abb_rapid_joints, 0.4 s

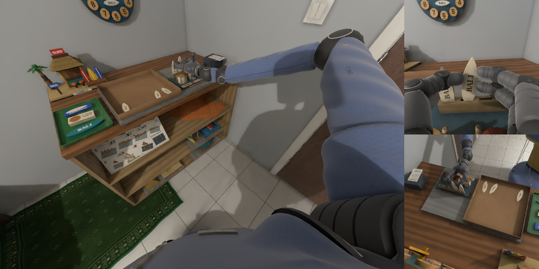R joints 101 40 -121 95 20 -25 -166, 1084 -100 115, 88 47 -3, 46 -88 -11, 20, tips 0 -24 159, 15 17 160, -15 19 161. Torso joints 462. Base. Camera 134 -23 456, 65 -15 -74, -23 -97 0
MoveAbsJ [100.5,40.2,-121.1,94.6,20.0,-25.3,-166.2], vmax, fine, tool0;
g_MoveTo 19.5;
Set_thumb [0.0,-23.9,159.4];
Set_index [15.2,17.2,159.7];
Set_middle [-15.2,19.2,161.1];
Set_torso [462.5];
Set_base [0.0,0.0,0.0];

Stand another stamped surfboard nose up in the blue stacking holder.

MoveAbsJ [103.4,37.5,-128.8,94.8,27.0,-27.4,-172.8], vmax, fine, tool0;
g_MoveTo 5.0;
Set_thumb [0.0,-12.9,152.6];
Set_index [15.2,10.1,155.9];
Set_middle [-15.2,10.1,156.9];
Set_torso [461.5];
Set_base [0.0,-0.1,0.0];
